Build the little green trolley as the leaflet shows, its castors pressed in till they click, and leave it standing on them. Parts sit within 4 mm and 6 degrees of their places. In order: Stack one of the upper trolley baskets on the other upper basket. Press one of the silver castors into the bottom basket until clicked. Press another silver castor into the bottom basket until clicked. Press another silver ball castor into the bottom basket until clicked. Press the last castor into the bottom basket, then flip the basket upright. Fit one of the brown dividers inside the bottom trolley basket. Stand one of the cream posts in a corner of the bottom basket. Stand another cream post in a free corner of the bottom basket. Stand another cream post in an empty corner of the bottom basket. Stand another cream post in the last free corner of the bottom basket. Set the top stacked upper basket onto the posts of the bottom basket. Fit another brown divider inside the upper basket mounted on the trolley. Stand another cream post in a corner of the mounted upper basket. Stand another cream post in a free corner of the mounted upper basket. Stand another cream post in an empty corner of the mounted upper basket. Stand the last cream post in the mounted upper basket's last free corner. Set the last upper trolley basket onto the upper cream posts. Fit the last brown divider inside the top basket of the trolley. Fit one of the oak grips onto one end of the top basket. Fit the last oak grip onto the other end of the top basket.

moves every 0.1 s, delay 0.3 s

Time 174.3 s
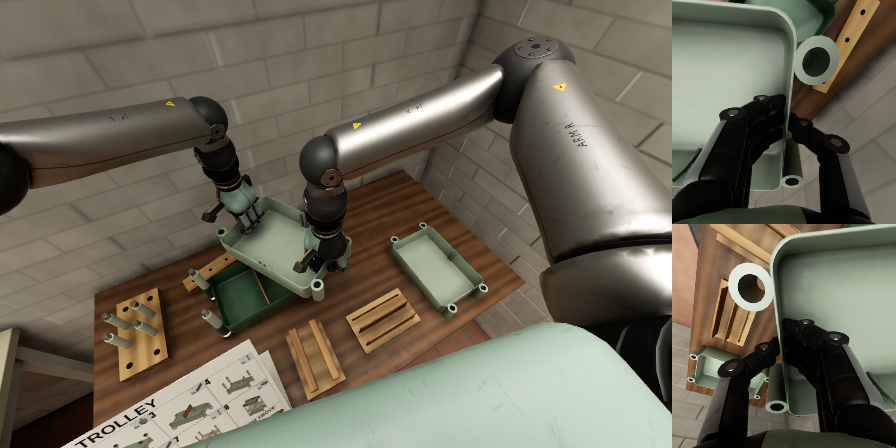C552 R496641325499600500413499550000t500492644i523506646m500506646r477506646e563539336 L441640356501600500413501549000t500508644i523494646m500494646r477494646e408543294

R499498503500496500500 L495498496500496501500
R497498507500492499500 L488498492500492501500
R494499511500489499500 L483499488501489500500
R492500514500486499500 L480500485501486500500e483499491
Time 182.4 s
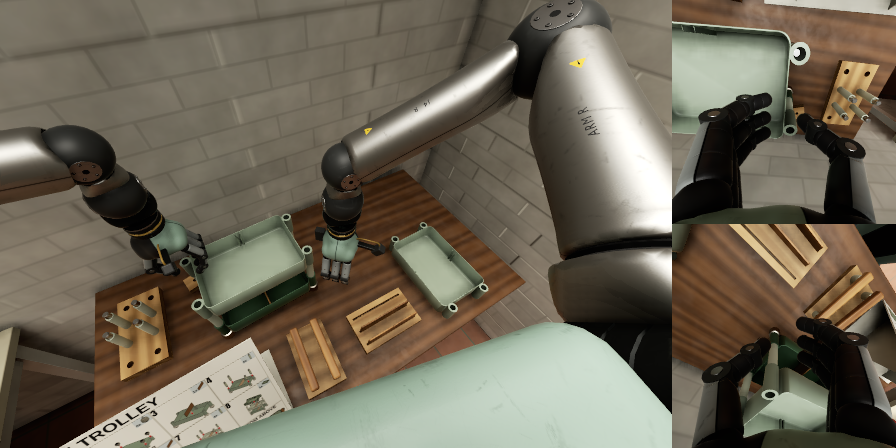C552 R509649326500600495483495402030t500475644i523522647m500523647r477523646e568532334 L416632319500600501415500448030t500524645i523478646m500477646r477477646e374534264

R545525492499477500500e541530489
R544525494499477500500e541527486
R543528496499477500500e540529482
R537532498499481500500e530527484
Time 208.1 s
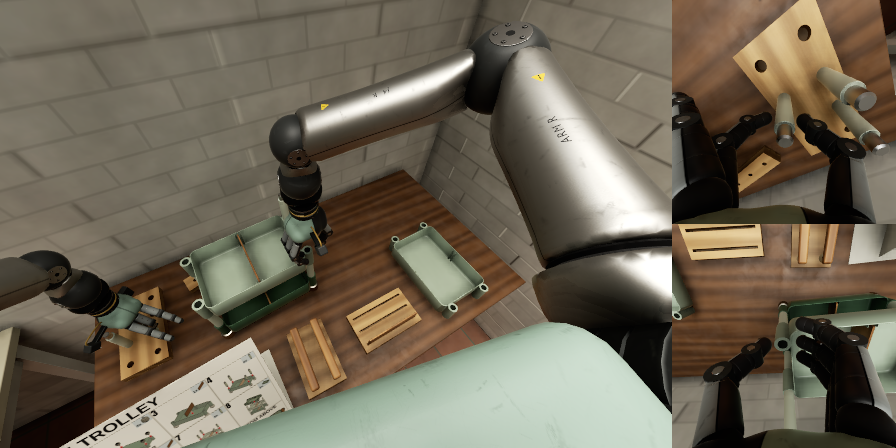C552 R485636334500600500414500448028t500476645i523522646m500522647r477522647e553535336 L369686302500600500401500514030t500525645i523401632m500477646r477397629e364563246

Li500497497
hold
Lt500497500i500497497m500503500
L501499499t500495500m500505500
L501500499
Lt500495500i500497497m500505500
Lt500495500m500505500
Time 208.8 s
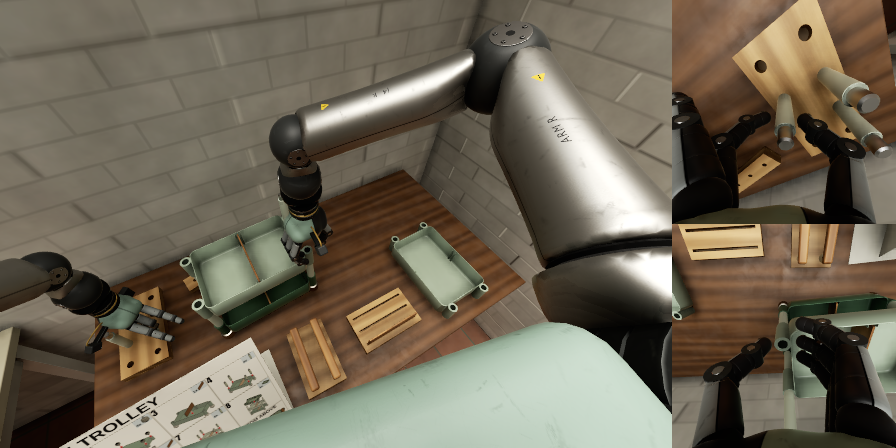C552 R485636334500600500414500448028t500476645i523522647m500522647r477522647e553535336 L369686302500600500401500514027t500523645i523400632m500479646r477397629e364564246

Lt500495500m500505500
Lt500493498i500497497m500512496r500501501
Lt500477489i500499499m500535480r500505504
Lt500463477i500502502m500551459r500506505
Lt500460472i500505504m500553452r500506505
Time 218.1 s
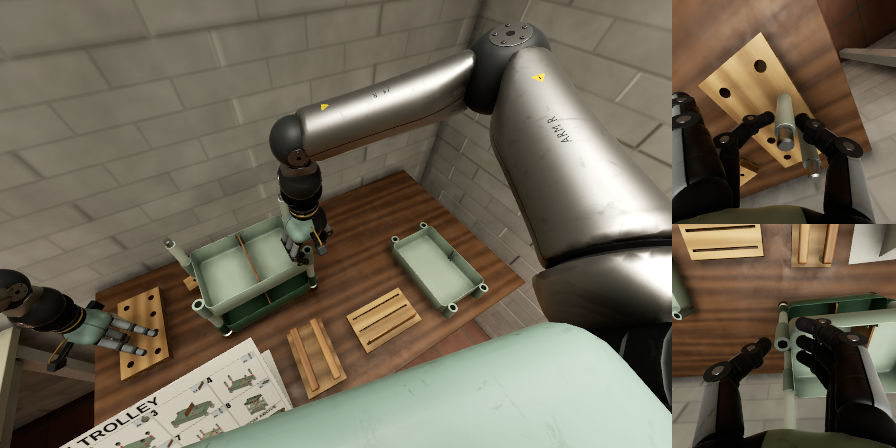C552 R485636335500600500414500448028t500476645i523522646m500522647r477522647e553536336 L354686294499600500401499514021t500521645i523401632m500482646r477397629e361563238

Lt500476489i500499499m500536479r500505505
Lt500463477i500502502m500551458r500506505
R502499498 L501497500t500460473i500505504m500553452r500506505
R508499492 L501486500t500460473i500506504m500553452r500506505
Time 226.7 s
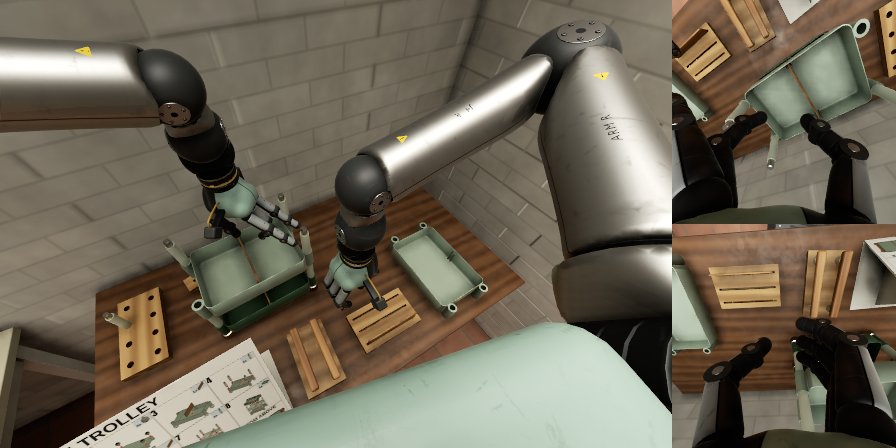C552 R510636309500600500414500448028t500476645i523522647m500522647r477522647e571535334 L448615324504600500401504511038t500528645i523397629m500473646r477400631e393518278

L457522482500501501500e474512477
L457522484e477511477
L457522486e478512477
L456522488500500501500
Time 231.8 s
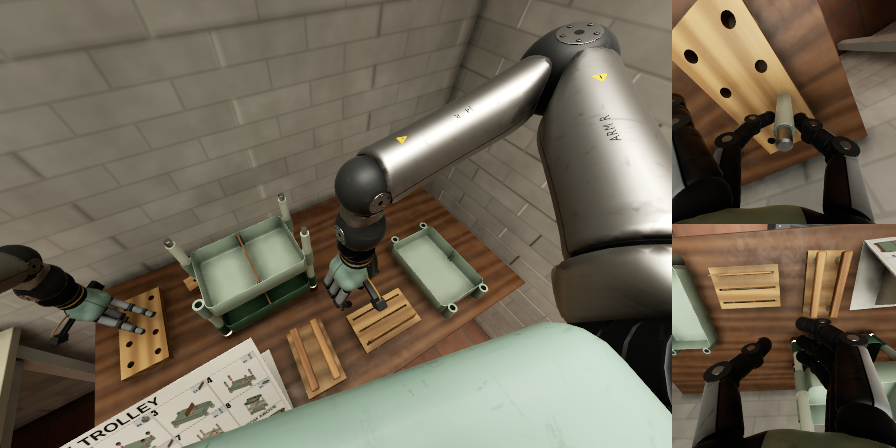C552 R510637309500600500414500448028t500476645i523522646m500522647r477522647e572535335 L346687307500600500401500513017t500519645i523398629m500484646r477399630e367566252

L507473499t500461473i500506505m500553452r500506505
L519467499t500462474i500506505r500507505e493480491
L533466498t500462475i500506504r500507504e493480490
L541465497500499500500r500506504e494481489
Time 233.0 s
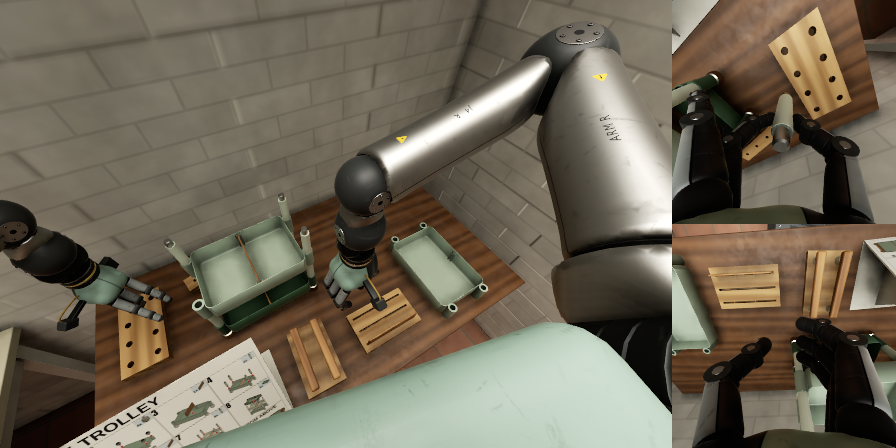C552 R510637309500600500414500448028t500476645i523522646m500522647r477522647e572535335 L384649306499600500401499512014t500516643i523412641m500485646r477420644e361549242

L542466498e510475518
L544465498499499500500e512468519
L543465498e516466521
L541467497e517467518
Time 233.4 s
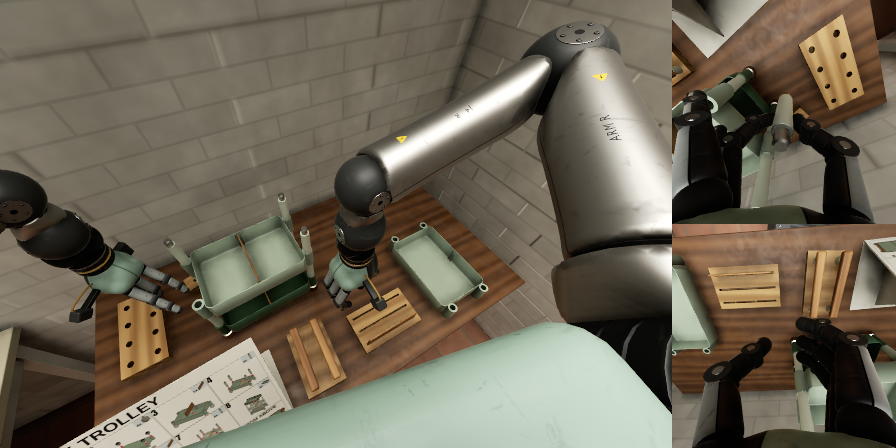C552 R510636309500600500414500448028t500476645i523522646m500522647r477522647e572535335 L400636305500600501401500511014t500516643i523411640m500485646r477422645e364540246

L539470497e515474516
L530485498500499499500e512488515
L519500499
L509505499
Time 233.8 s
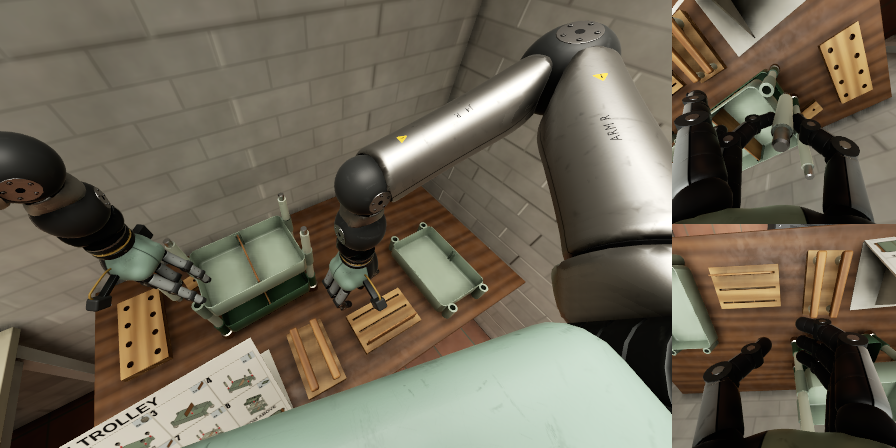C552 R510636309500600500414500448028t500476645i523522646m500522647r477522647e571535335 L418621304500600500401499510014t500516643i523411640m500485646r477422645e370526253

hold
hold
hold
hold
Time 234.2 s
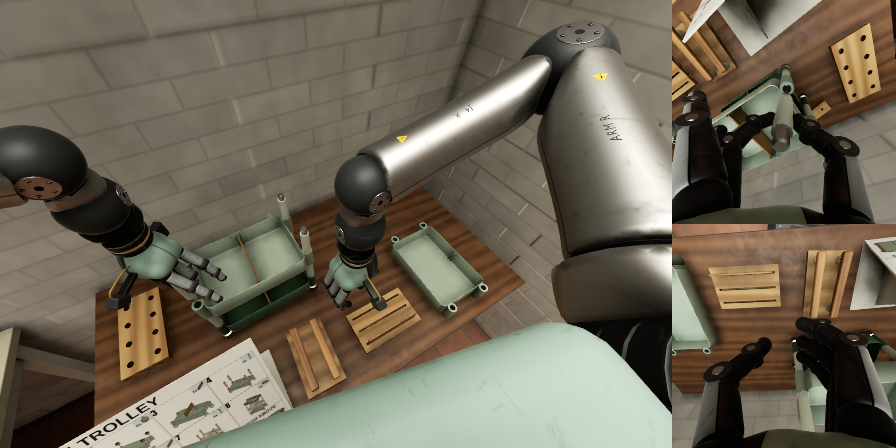C552 R510636308500600500414500448028t500476645i523522647m500522647r477522647e571535334 L423622304500600500400500509014t500516643i523411640m500485646r477422645e372525257

hold
L497505498500500497500
L495512497500500495500
L496513497500500496500
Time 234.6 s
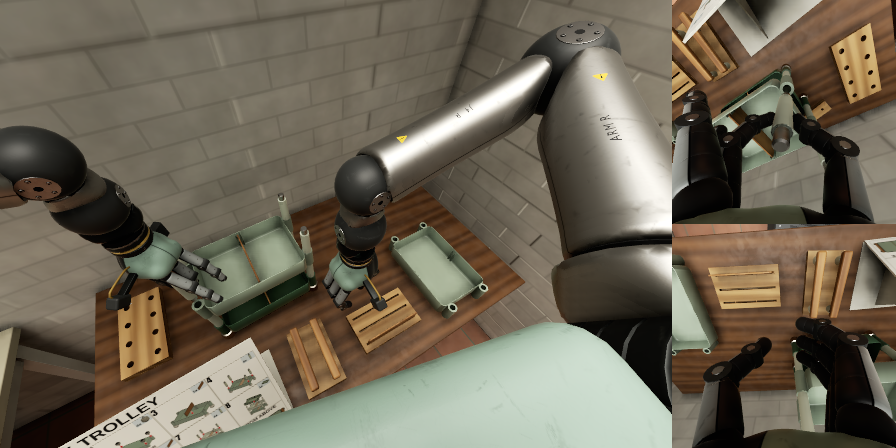C552 R510636309500600500414500448028t500476645i523522646m500522647r477522647e571535335 L423622304500600500400500509014t500516643i523411640m500485646r477422645e372526257

L498511498
L501509499
L502509499
L501508499
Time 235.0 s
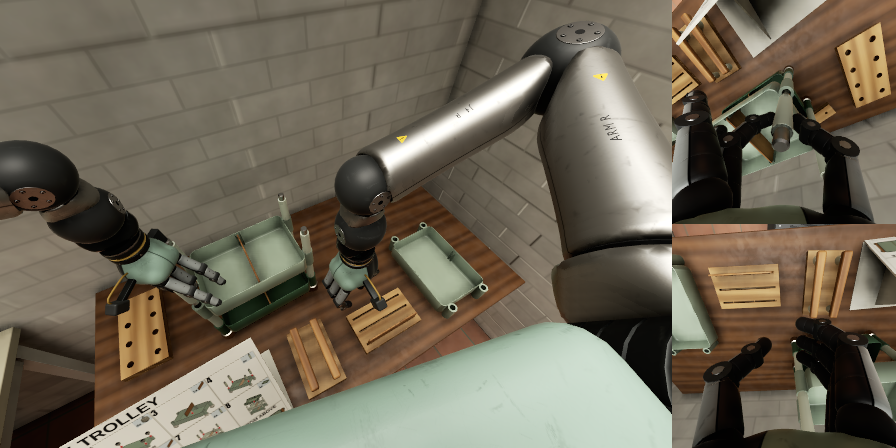C552 R510636309500600500414500448028t500476645i523522646m500522647r477522647e572535335 L421628304506600500401506509014t500516643i523411640m500485646r477422645e369530254

L501508499
L501508499
L500508499
L500504499
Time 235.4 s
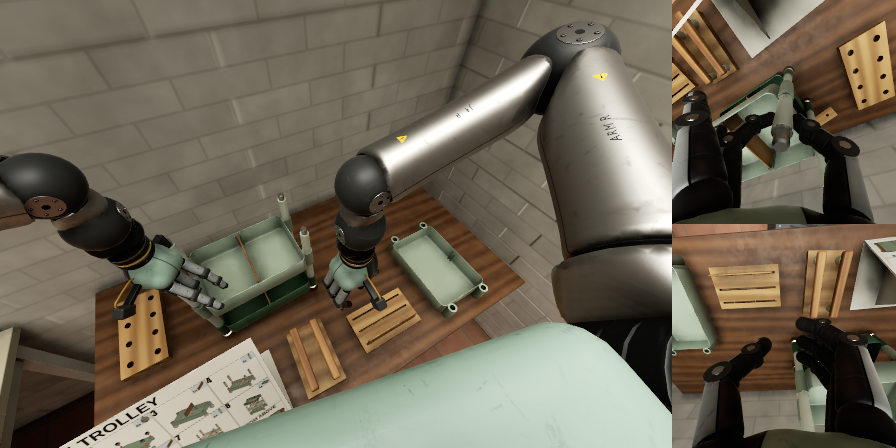C552 R510636309500600500414500448028t500476645i523522646m500522647r477522647e571535335 L421632303506600500401506510014t500516643i523411640m500485646r477422645e369532255

L501501499
hold
hold
L501500499t500471484m500546467
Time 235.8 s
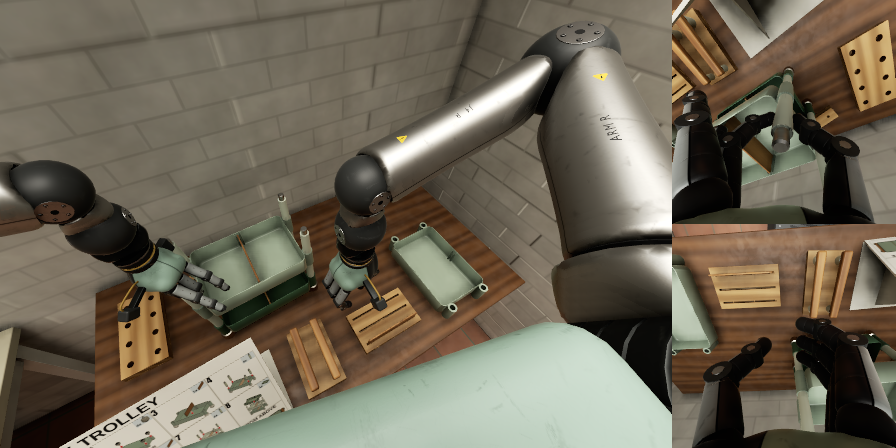C552 R510636309500600500414500448028t500476645i523522646m500522647r477522647e571535335 L421634304506600500401506510014t500516643i523411640m500485646r477422645e369533256

Lt500489496m500519493
Lt500501500m500501500
Lm500501500
L501500499m500500499
Lt500500499
Lt500502500m500498500
L501497498t500508501i500496497m500493500r500492496
L501489499t500512501i500493495m500490500r500486493
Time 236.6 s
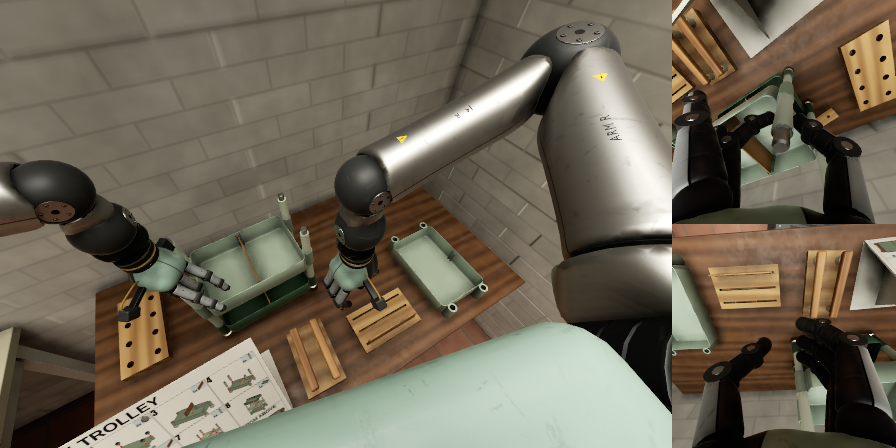C552 R510636309500600500414500448028t500476645i523522646m500522647r477522647e571535335 L421634304506600500401506509019t500518643i523411640m500482646r477422645e369533255

L501479499t500509501i500489492m500493500r500486492e501488496
L501470499t500504501i500493494r500487491e502482494
L501463498i500495496r500488491
L501461499
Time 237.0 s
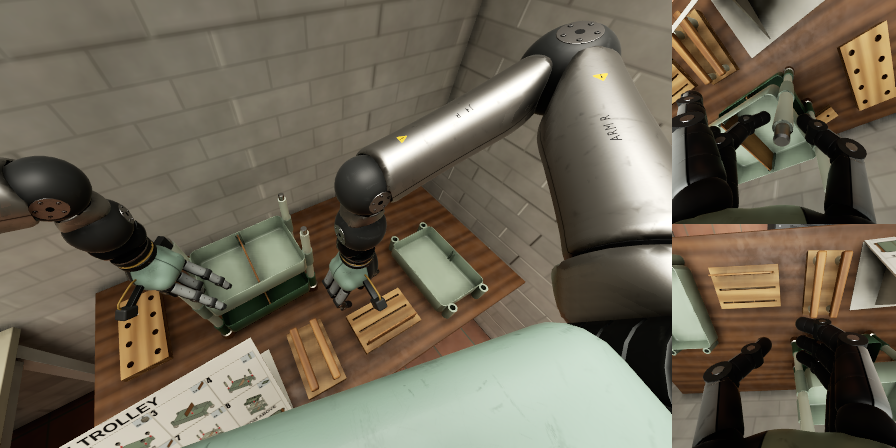C552 R510636308500600500414500448028t500476645i523522646m500522647r477522647e571535334 L421628303506600500401506509037t500528644i523403634m500473646r477409638e369531254

L501464499i500493494r500494496e504479493
L501472499i500496496e506477494
L501478500r500499499e506482496
L501488499
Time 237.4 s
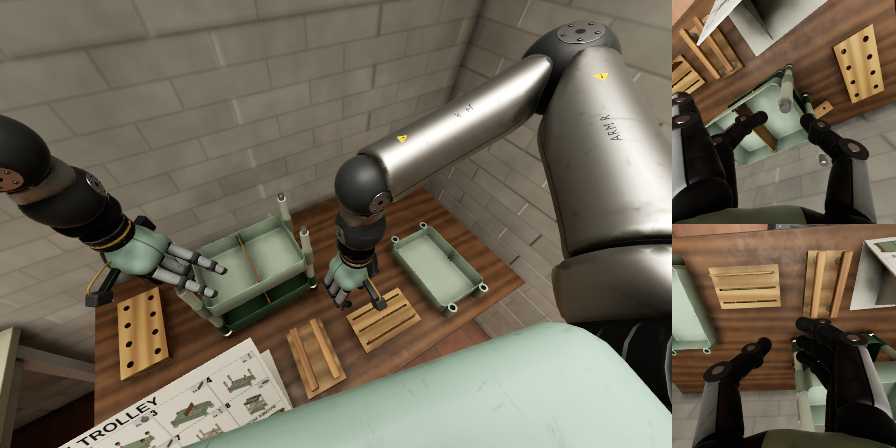C552 R510636309500600500414500448028t500476645i523522647m500522647r477522647e571535335 L421614303506600500401506509038t500528645i523400631m500473646r477398630e370522250

Lr500498498
hold
hold
hold
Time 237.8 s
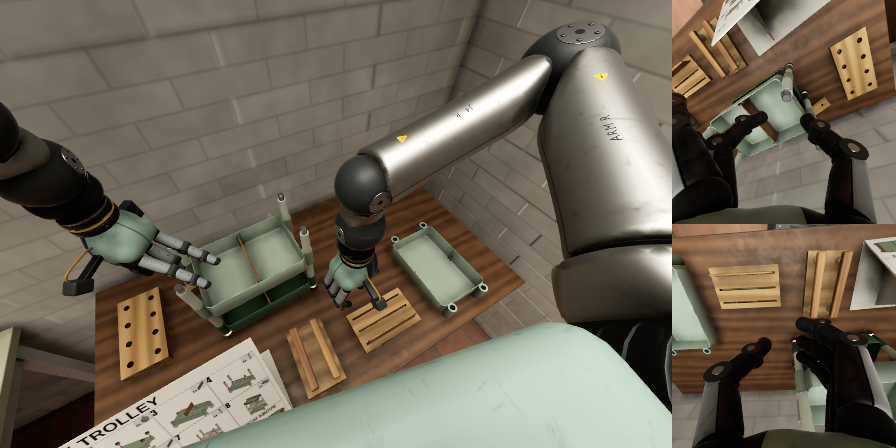C552 R510636309500600500414500448028t500476645i523522646m500522647r477522647e571535335 L421608303506600500401506509038t500528645i523398629m500473646r477400631e371518248

B500499499
B503494491
B507485477
B511474461
B514464447
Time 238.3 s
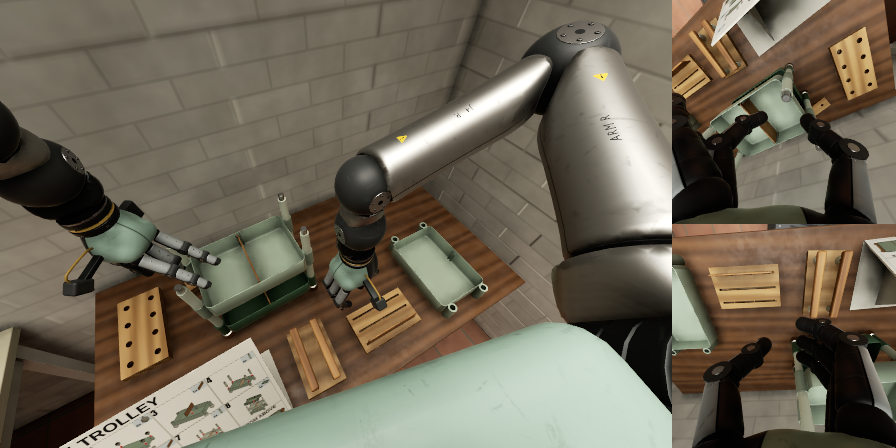C552 R510636309500600500414501448028t500476645i523522647m500522647r477522647e572535335 L422608304506600500401506509038t500528645i523398629m500473646r477399631e372518249

B516458438
B517455433
B517456433
B515459439
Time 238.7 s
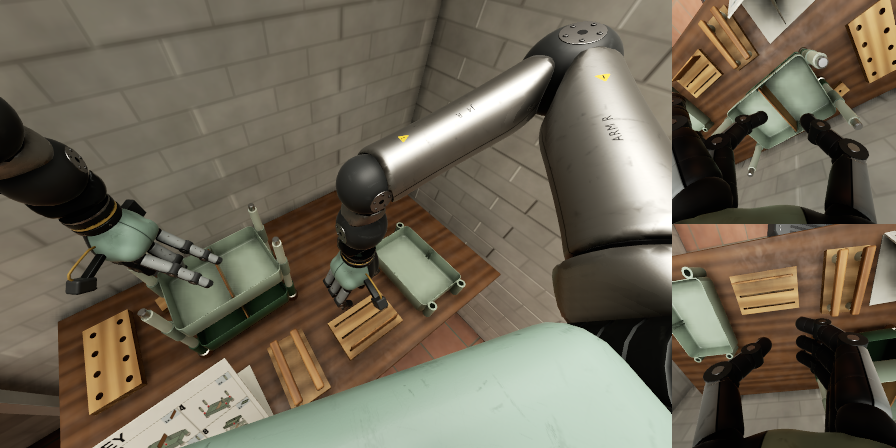C552 R511637309500600500414500448028t500476645i523522647m500522647r477522647e573535334 L423608304506600500401506510038t500528645i523398629m500473646r477399631e373517249

B513465447
B510474460
B506485475
hold
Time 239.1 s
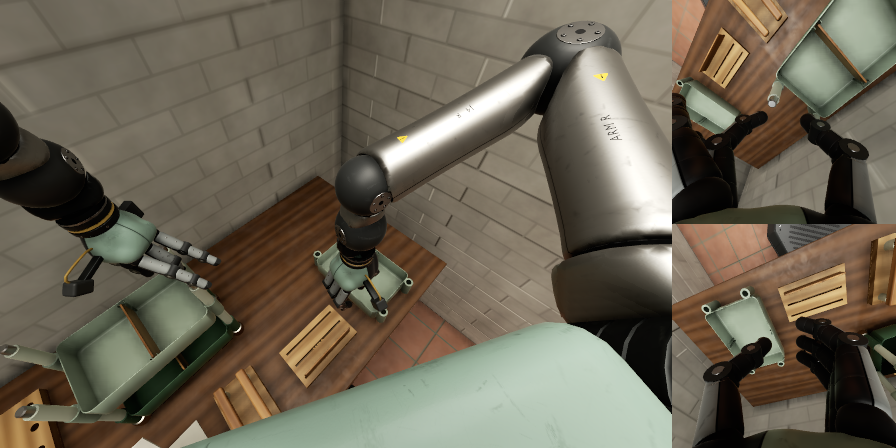C553 R510636308500600500414500448028t500476645i523522647m500522647r477522647e574535334 L421608303505600500401505509038t500528645i523398629m500473646r477399631e372518251

hold
hold
hold
hold
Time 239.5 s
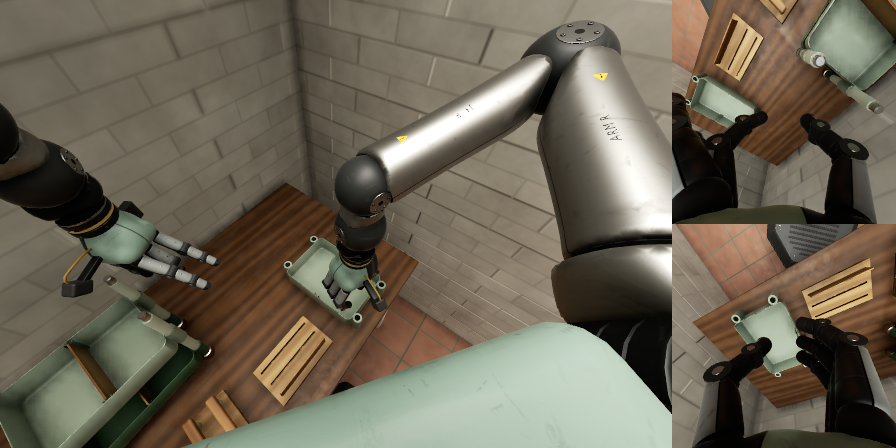C553 R509636308500600500414500448028t500476645i523522646m500522647r477522647e570535334 L421608303505600500401505509038t500528645i523398629m500473646r477399631e370518247

hold
hold
hold
hold
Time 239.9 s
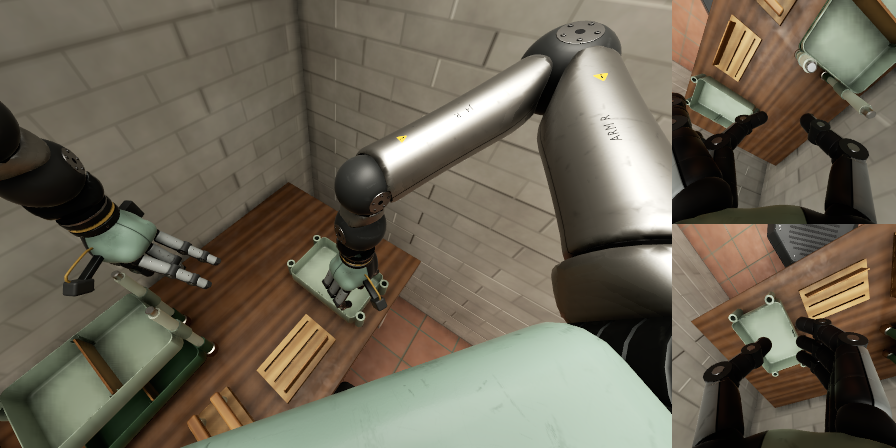C552 R510636309500600500414500448028t500476645i523522646m500522647r477522647e572535335 L422608304506600500401506509038t500528645i523398629m500473646r477399631e372518249

hold
Lt500501501m500499501
Lt500510503i500505504m500491503r500503502
Lt500526505i500515511m500475504r500512509
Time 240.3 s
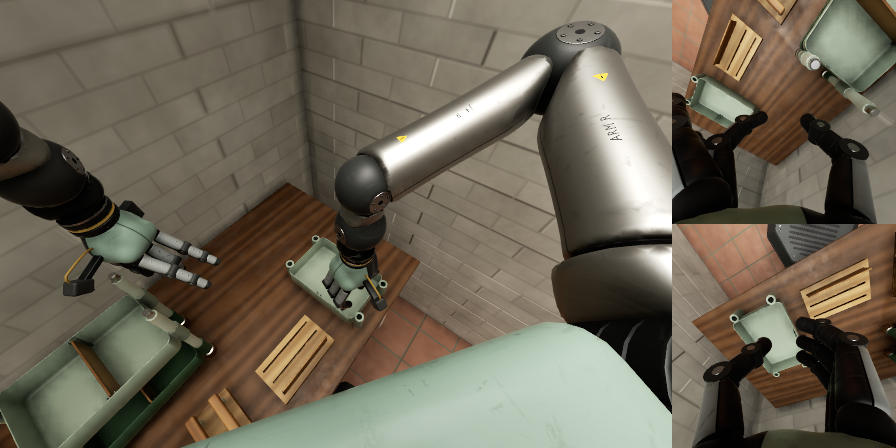C552 R510636309500600500414500448028t500476645i523522647m500522647r477522647e571535335 L421608303506600500401506509038t500528645i523398629m500473646r477399631e371518248

Lt500537502i500523515m500466501r500516511
Lt500538497i500523513m500467498r500519510
Lm500475496r500512505
Lm500486497
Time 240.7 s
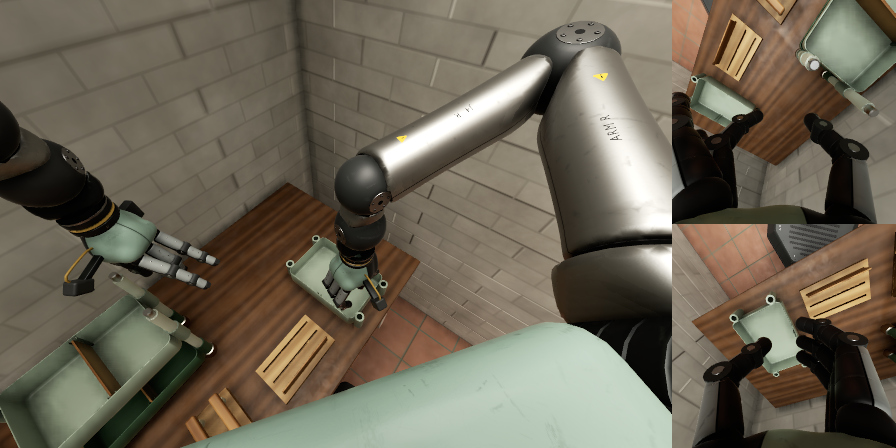C552 R510636309500600500414500448028t500476645i523522647m500522647r477522647e571535335 L421608303506600500401506509081t500549650i523411639m500451651r477413641e371518248

Lr500502499
hold
R502502502t500498500i500502500m500502500r500502500 L503502500500502500500t500500499i500503500m500502499r500502499
R504510509500498500500 L508509503500508500500t500496500i500507501m500506500r500505500
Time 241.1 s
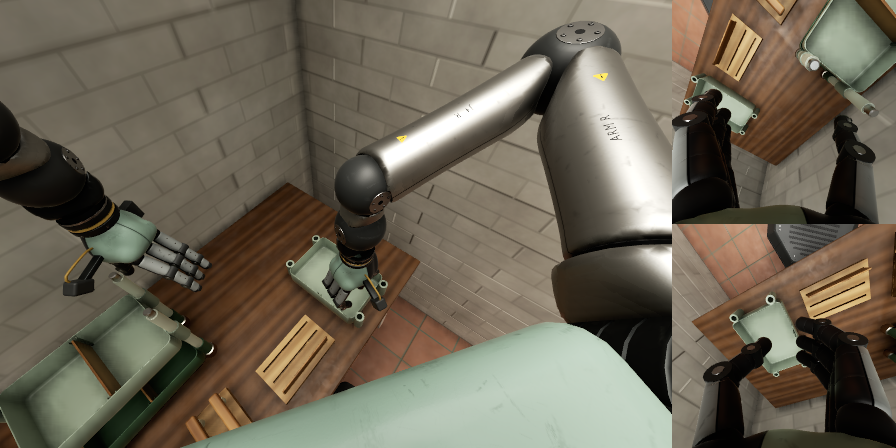C552 R510636309500600500414500448028t500476645i523522646m500522647r477522647e571535335 L421608303506600500401506509126t500573646i523425646m500427647r477426647e371518248

R507519517500496500500 L513517507500514501500t500492500i500509500m500508500r500508500
R511527527500494500500 L519525512501520501500t500490500i500510500m500509500r500510500
R513532532500492500500 L524530515501525500500t500490500i500510500m500510500r500510500
R514535534500492501500 L525533515501527500500t500492500i500510500m500511500r500510500
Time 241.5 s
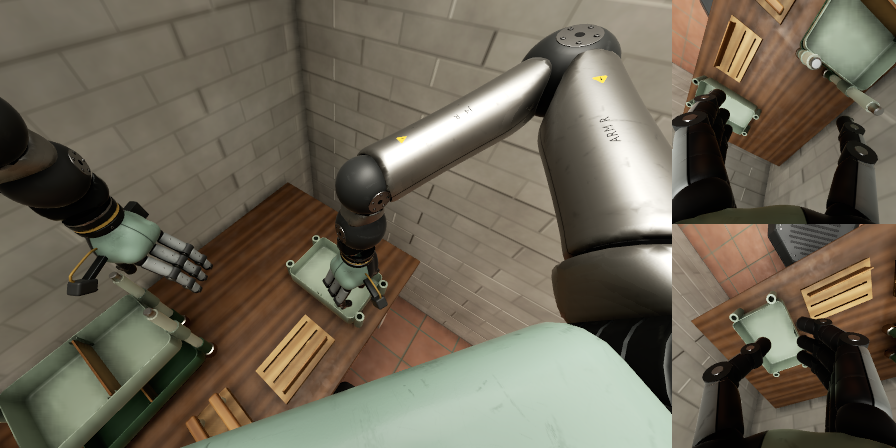C552 R512641313500600500416500446031t500475645i523524647m500524647r477523647e574538335 L424612305505600499402505521120t500570646i523433647m500432647r477432647e373519254

R514536534501492501500e512518498 L525534514501528501500t500494499i500511500m500511500r500511500e522510536
R514535534501492500500e507516499 L525534514502528501500t500494499i500511500m500511500r500511500e525511535
R513535535501491500500e504517499 L525534514502528500500t500494499i500511500m500511500r500511500e527514534
R513536535500491500500 L525534515501528500500t500493500i500511500m500511500r500511500
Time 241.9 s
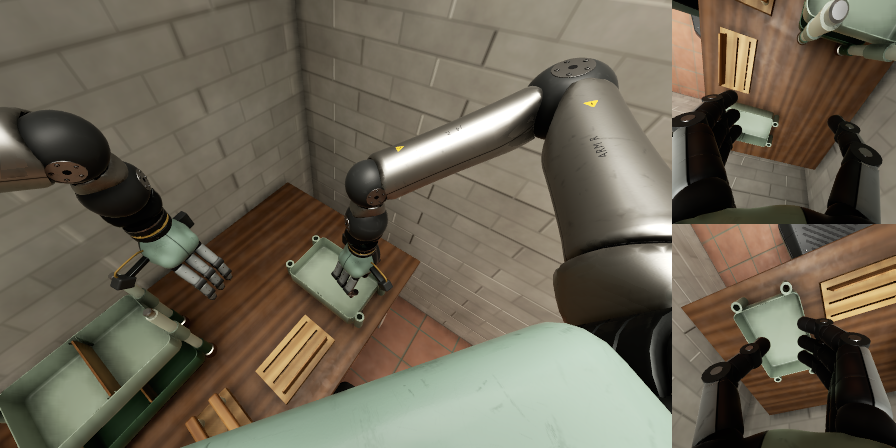C552 R517656327500600499423500436032t500474645i523524647m500524647r477523647e580547334 L434627312504600498418505557097t500560646i523446647m500445647r477445647e381523268

R512535535501492501500 L524534515501528500500t500491500i500511500m500511500r500511500
R512535534501492501500e499525499 L525534515501528500500t500490500i500512500m500511500r500511500
R512531530501493500500e497525499 L525534515502528500500t500490500i500512500m500512500r500512500
R510525523501494500500 L525534515502528501500t500490500i500512500m500512500r500512500
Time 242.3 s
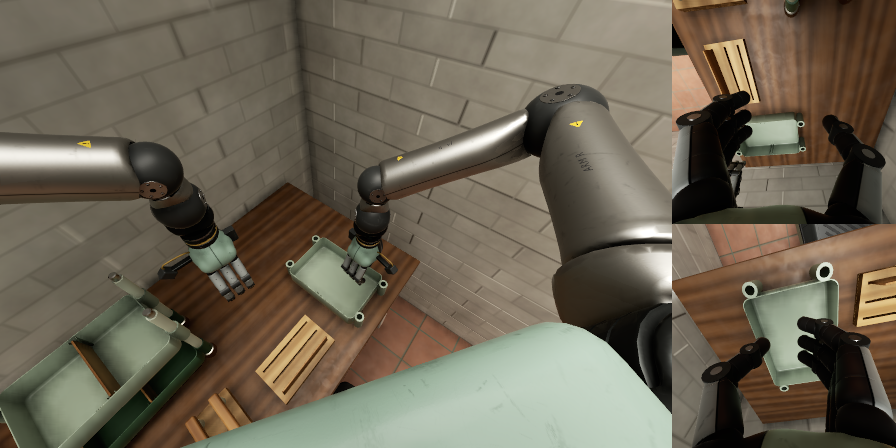C552 R523673343500600500432500427032t500474645i523524647m500524647r477523647e581555334 L445642319503600498450504586076t500553645i523459647m500459647r477458647e393530282

R506516515501496500500 L524533514502528501500t500490500i500506500m500511500r500511500
R502507507 L523533514501528500500t500490500i500506500m500506500r500505500
R500501501500499500500 L524534515501528500500t500489500i500504500m500504500r500504500e531528516
L524534515502528500500t500489500e533530514
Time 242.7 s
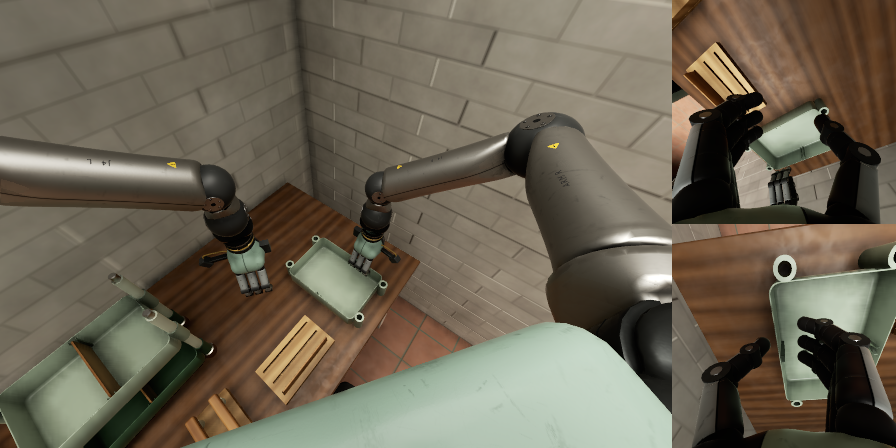C553 R527684353500600500438500421032t500474645i523524647m500524647r477523647e580563333 L455656325501600498485502599055t500543645i523471647m500471647r477471647e407539293

Re496498501 L523533514502527500500t500498499i500502499m500502499r500503499e530533510
L523532514502527501500t500487496i500508498m500507498r500508498e530535508
L521531512501525501500t500497500i500501500m500499500r500500499e528533504
L516522510501520500500t500496500m500498500r500498500e523525503
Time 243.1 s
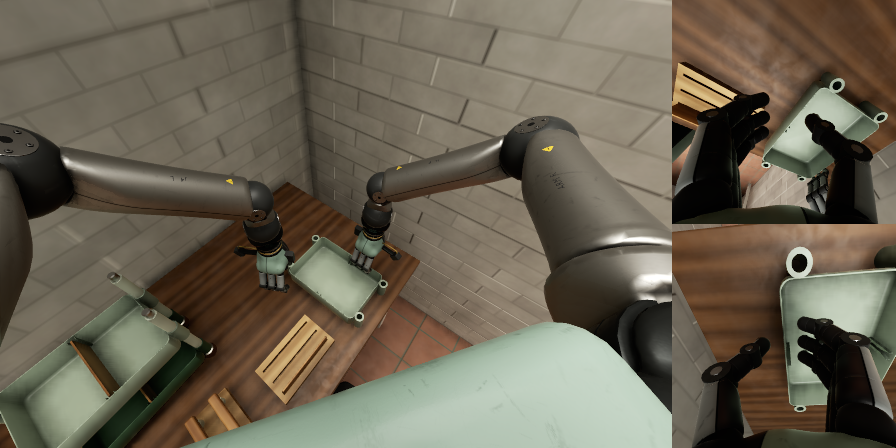C552 R527686355500600500439500420032t500474645i523524647m500524647r477523647e579564333 L467674333501600499532501595037t500531645i523476647m500476647r477476647e421552300

L511515506501514500500t500500501i500496501r500496501e517516501
L505508502501507500500i500498500e509509500
hold
Lt500499500
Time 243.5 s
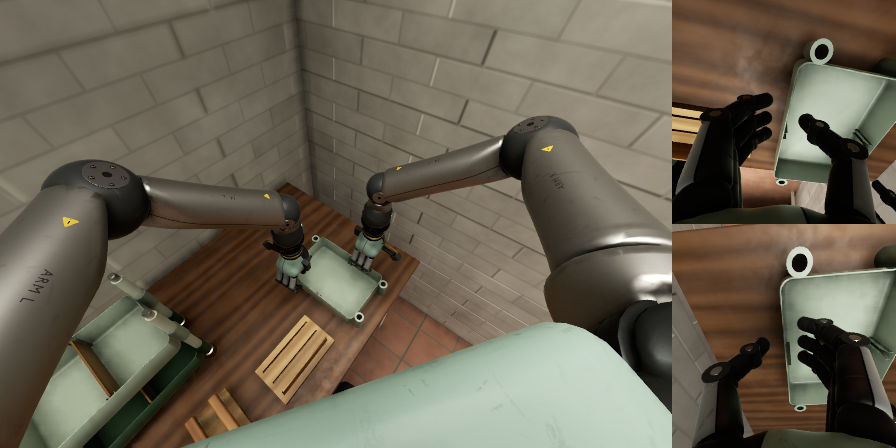C553 R527685355500600500439500420032t500474645i523524647m500524647r477523647e579563333 L475684338500600500560500580032t500526644i523477647m500477646r477477646e431562301

hold
hold
hold
hold
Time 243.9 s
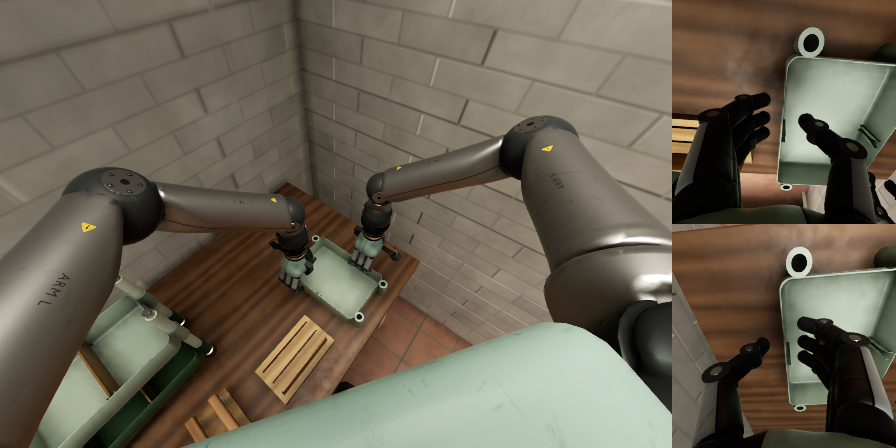C552 R527685355500600500439500420032t500474645i523524647m500524647r477523647e579563333 L475684338500600500561500579032t500526645i523476646m500476646r477476647e431562301

L498500498
R500499499
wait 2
R499509498i500499500m500499500r500498500 L500508498r500501500e502513499
R498520498501501500500t500504500i500496500m500496500r500495500 L501519498t500497500i500504500m500503500r500504500e504524497
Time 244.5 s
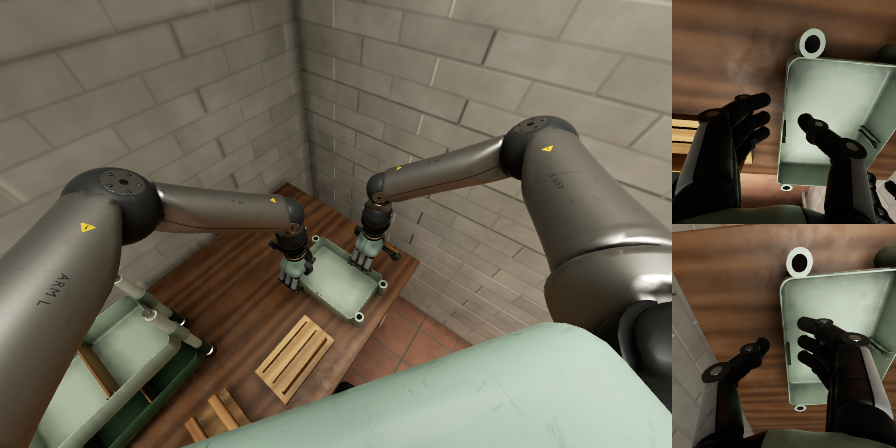C552 R528685355500600500439500420032t500474645i523524647m500524647r477523647e579563333 L475685338500600500561500579032t500526645i523476646m500476646r477476647e431562301

R498526499t500505500i500495500m500495500r500494500 L500526498t500496500i500505500m500504500r500505500e507527496
R499527500i500495500m500495500 L500528499t500496500r500505500e509528495
R499523499t500504500i500496500m500496500e492521497 L499524498t500496500i500504500m500504500r500504500e506527494
R500517499t500508498i500496499m500496499r500495499e497520496 L500517498t500501500i500499500m500499500r500501500e505520495
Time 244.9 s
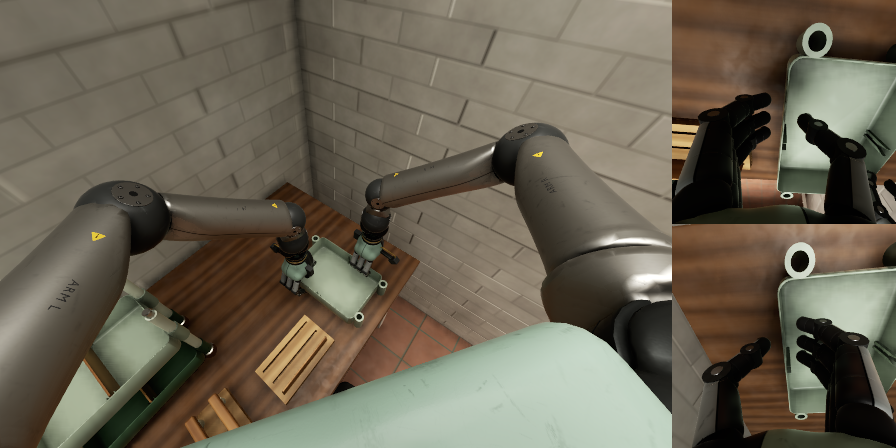C552 R527694355500600500439500421025t500478645i523520647m500520647r477519647e577568333 L475694338500600500561500580027t500523645i523480646m500479646r477480647e432570300

R500509499t500501500i500499500m500499500r500499500e498514497 L499509498t500491497i500505499m500504499r500505499
Rt500502499i500498499m500498499r500498499 Lt500500501i500501500m500501500r500501500
Rt500499501i500500501m500500501r500501500 Lt500498500r500501500
L499499499t500488496i500506498m500506498r500507498
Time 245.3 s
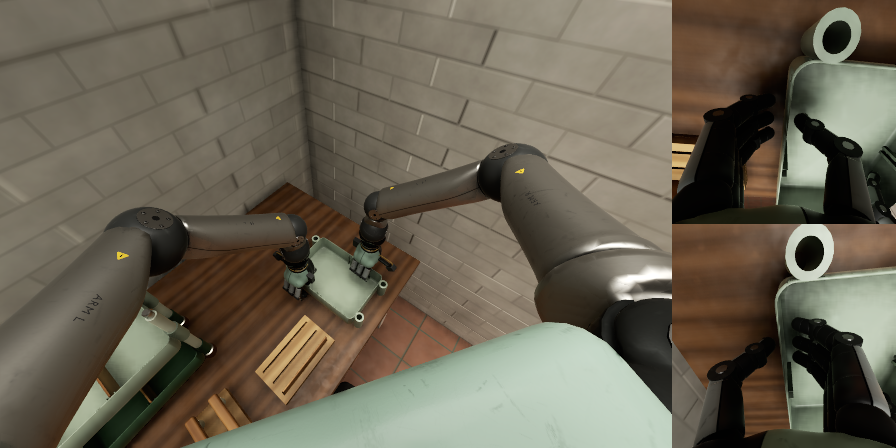C553 R527700355500600500439500421017t500482644i523517646m500517646r477516647e575575332 L475700337500600500561500580020t500519644i523483646m500481646r477484646e434578298

Rm500500501r500499501 Lt500500501i500501500m500500501r500501500
R500500499t500504500i500496500m500496500r500496500 Lt500499502i500503501m500503501r500503501
Ri500494500m500494500r500495500 L500500499t500500502i500502501m500502501r500502501
Rt500505500i500494500m500494500r500494500 Lt500497501i500504501m500504501r500504501
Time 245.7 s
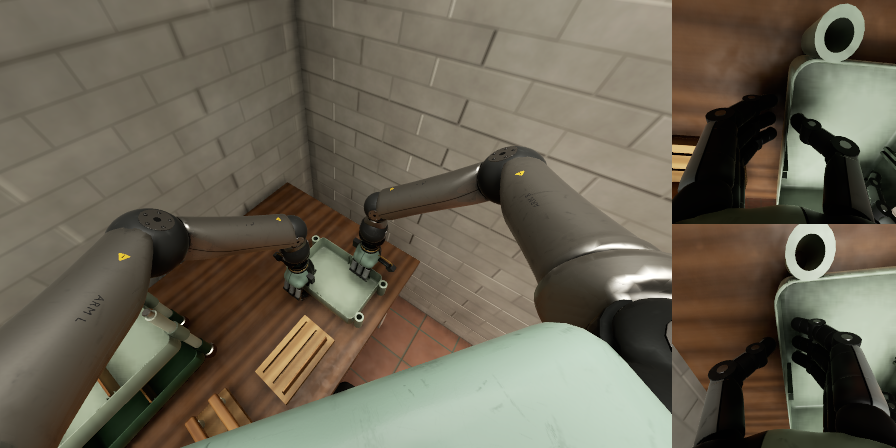C552 R527700355500600501439501421018t500481645i523517647m500517647r477516647e575575332 L475700337500600500561500580012t500514643i523486645m500484645r477487645e434578298

R499499499t500504500i500494499m500494499r500495500 Lt500495500i500505500m500505500r500505500
Rt500504501i500494500m500494500r500494500 Lt500495500i500505500m500505500r500505500
Rt500504501i500494500m500494500r500494500 Lt500495500i500506500m500506500r500506500
Rt500505500i500495500m500495500r500498500 Lt500499500i500505500m500505500
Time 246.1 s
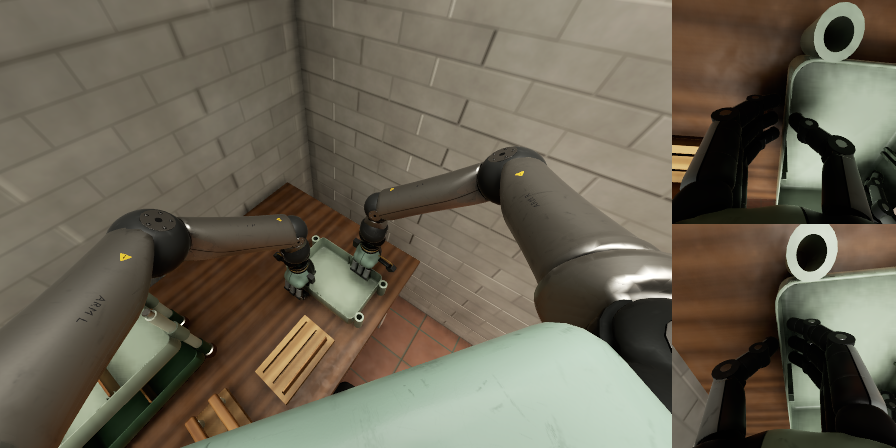C552 R527701355500600501439501421007t500486645i523511647m500510647r477510647e575575332 L475701337500600500561500580009t500513645i523489647m500487647r477490647e434578298

R500499499500500500500t500506499i500499499m500499499r500500499 Li500504500m500506500r500501500
Rt500516491i500491495m500491495r500490495 Lt500483492i500508496m500508496r500509495
Rt500530480i500482491m500482491r500481491 Lt500468480i500515492m500515492r500517491
Rt500539468i500475486m500475486r500474486 Lt500459468i500522487m500521487r500524486
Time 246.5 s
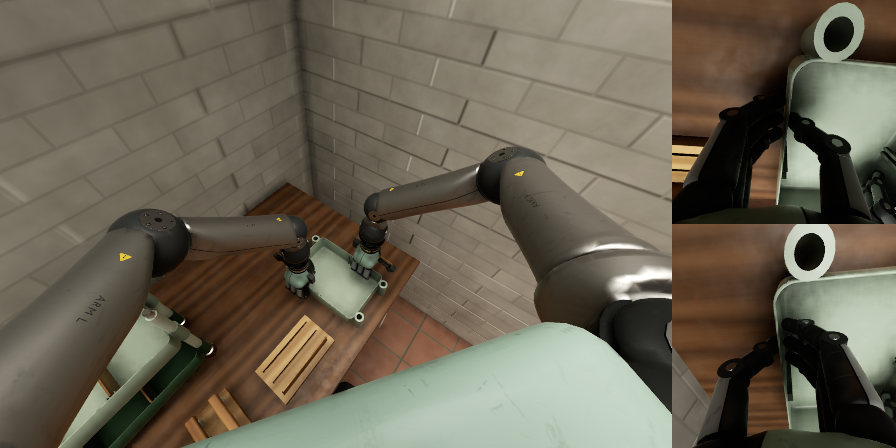C552 R527701355500600500439500421000t500489646i523507647m500507647r477507647e575576332 L475701337500600500561500580001t500512646i523493647m500493647r477493648e434578298

Rt500538469 Lt500461469
Rt500537470 Li500522487m500521488r500524486
hold
hold
R500496499 L499496499
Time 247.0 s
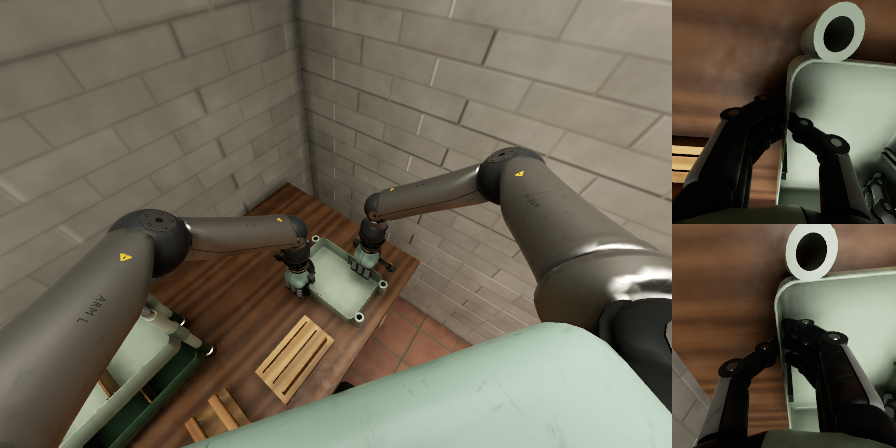C553 R527701354500600500439500421000t500492644i523505646m500506646r477506646e575576331 L475701337500600500561500580000t500508644i523495646m500495646r477494646e435578298

R500486499 L499487499
R500474499 L499475499
R500464499 L499464498
R500457499 L499456498
R501454498e510473502 L499452498
R501453498e510471501 L499451498
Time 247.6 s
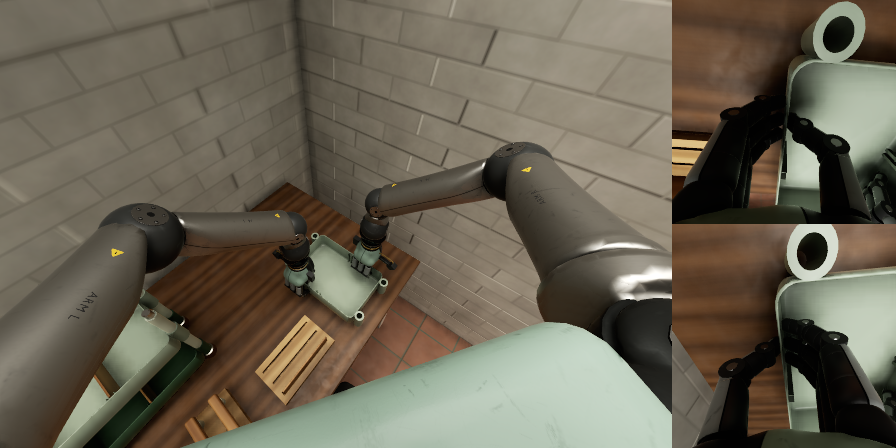C553 R527694354500600500439500421000t500492644i523506646m500506646r477506646e579570332 L475694337500600500561500579000t500508644i523495646m500495646r477494646e431572299

R501454499 L499453499
R501454499 L499453499
R501453499 L499452498
R501452499 L499452498
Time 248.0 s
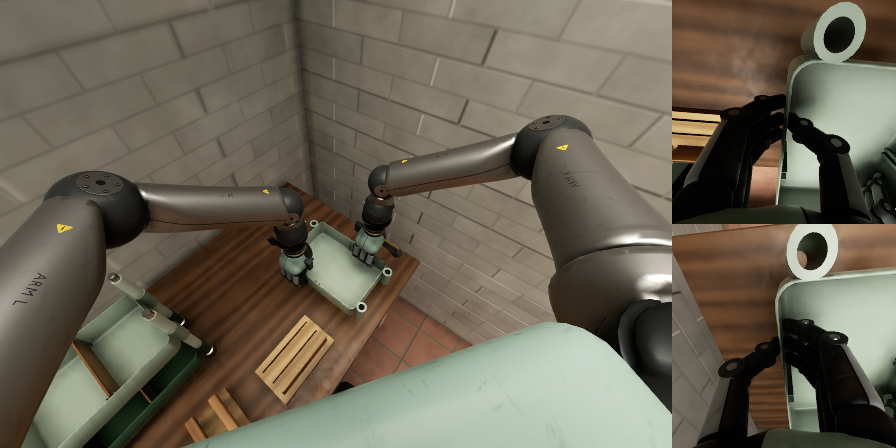C553 R527674354499600500439500421000t500492644i523506646m500506646r477506646e585558332 L475674337500600501561500579000t500508644i523495646m500495646r477494646e425558300

R500452498 L499453498
R500453498e504475497 L499453499
R500454498t500535473m500475486r500474485e500469497 L500454499
R499452499e498466496 L500453499
